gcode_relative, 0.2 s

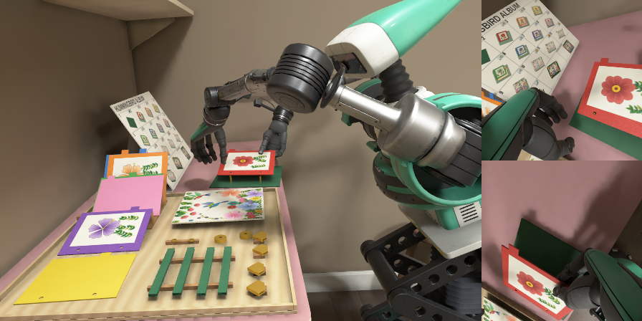R 435 -383 63, 40 87 -27, 10 -34 -94, 0, tips 15 42 124, 22 53 126, 5 52 125, -12 50 122, -28 48 109. L 562 -215 98, -15 -15 -98, -68 73 -1, 31, tips 15 -24 124, 21 -70 126, 4 -70 125, -12 -70 121, -28 -72 109. Base. Camera 451 898 385, 4 -97 -26, -100 -2 -7

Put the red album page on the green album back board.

T1 G91 G1 X0.2 Y-0.9 Z-3.6
T2 G91 G1 X0.0 Y0.0 Z0.0 A0.0 B0.0 C0.0 S31.1
